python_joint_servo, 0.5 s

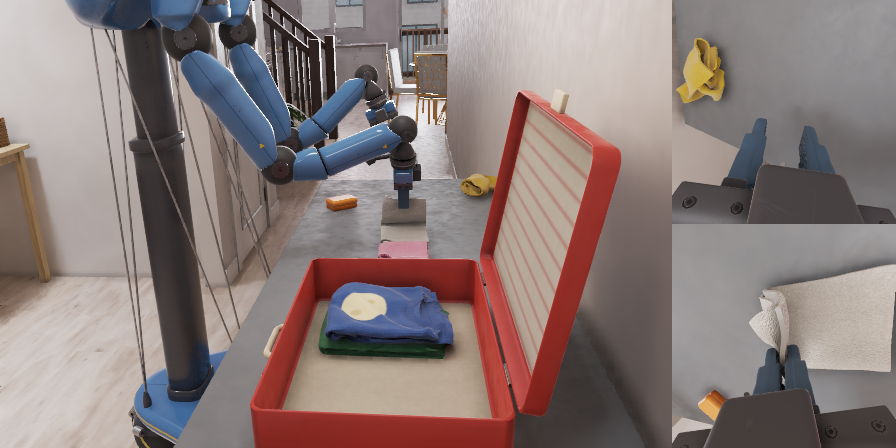R joints -14 25 84 19 -103 20, 565 -19 89, 0 33 -94, 0 -94 -33, 9. L joints 19 15 118 8 -112 -105, 529 341 186, 37 -1 -93, -93 0 -37, 36. Torso joints 682. Base. Camera 583 -1605 574, -12 94 -32, 99 11 -4
right.servo_j([-0.249, 0.437, 1.461, 0.333, -1.798, 0.342])
right.gripper.move(0.009)
left.servo_j([0.333, 0.262, 2.056, 0.137, -1.956, -1.830])
left.gripper.move(0.036)
torso.move(0.682)
base.move(0.000, 0.000, 0.000)

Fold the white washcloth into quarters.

right.servo_j([-0.081, 0.382, 1.415, 0.487, -1.735, 0.178])
right.gripper.move(0.005)
left.servo_j([0.333, 0.262, 2.055, 0.137, -1.955, -1.831])
